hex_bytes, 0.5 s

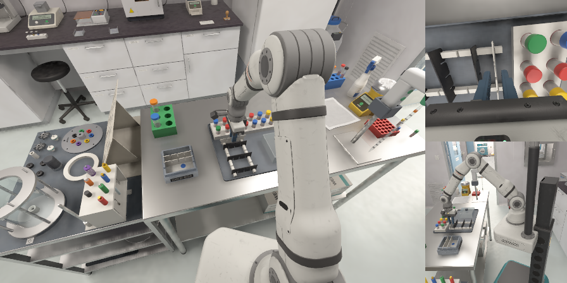R 91 655 557, 0 100 0, -23 0 97, 18. Base. Head 13 51. Camera 699, 0 78 63, 100 0 0

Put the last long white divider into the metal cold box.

80080082A800800800FFE800800800800800
